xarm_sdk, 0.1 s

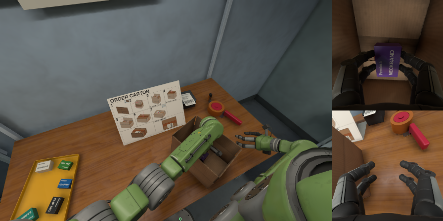R 406 -492 114, 66 33 -68, 22 -94 -25, 56, tips 18 -36 146, 18 36 147, -18 36 147, -18 -36 147. L 388 -253 64, 1 0 -100, -56 83 -1, 52, tips 18 34 147, 18 -34 147, -18 -34 147, -18 34 147. Base. Camera 108 -18 805, 63 -11 -77, -18 -98 0
right.set_servo_cartesian([406.3, -492.5, 113.8, -159.7, -43.7, -1.3])
right.set_gripper_position(374)
right.move_thumb(18.0, -35.8, 146.3)
right.move_index(18.4, 35.7, 146.5)
right.move_middle(-18.4, 36.1, 146.5)
right.move_ring(-18.4, -36.0, 146.6)
left.set_servo_cartesian([387.8, -252.6, 64.4, -179.6, 0.5, -146.2])
left.set_gripper_position(352)
left.move_thumb(18.3, 33.8, 146.8)
left.move_index(18.4, -34.4, 146.8)
left.move_middle(-18.4, -34.3, 146.8)
left.move_ring(-18.4, 34.1, 146.7)
base.move(0.0, 0.0, 0.0)

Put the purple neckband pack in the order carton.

right.set_servo_cartesian([406.1, -492.3, 114.0, -159.7, -43.8, -1.4])
right.set_gripper_position(373)
right.move_thumb(18.0, -36.3, 146.2)
right.move_index(18.4, 35.9, 146.5)
right.move_middle(-18.4, 36.2, 146.5)
right.move_ring(-18.4, -35.7, 146.6)
left.set_servo_cartesian([404.7, -243.9, 112.5, -175.5, 3.1, -144.0])
left.set_gripper_position(399)
left.move_thumb(18.3, 38.4, 146.8)
left.move_index(18.4, -38.4, 146.8)
left.move_middle(-18.4, -38.3, 146.8)
left.move_ring(-18.4, 38.1, 146.7)
